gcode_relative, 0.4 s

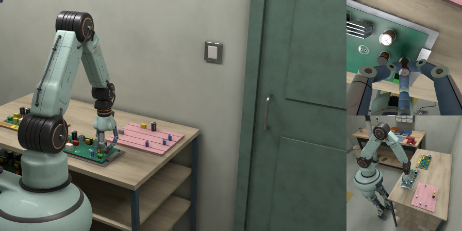R 393 71 51, -2 0 -100, -21 -98 0, 12, tips 0 -13 145, 12 7 145, -13 7 145. Base. Camera -924 -955 918, 81 43 -40, 47 -88 1

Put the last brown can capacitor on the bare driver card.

G91 G1 X-0.2 Y-0.1 Z-3.6 A0.0 B0.0 C0.0 S15.7
M100 (thumb) 0.0 -0.7 1.1
M100 (middle) 0.5 1.3 0.0
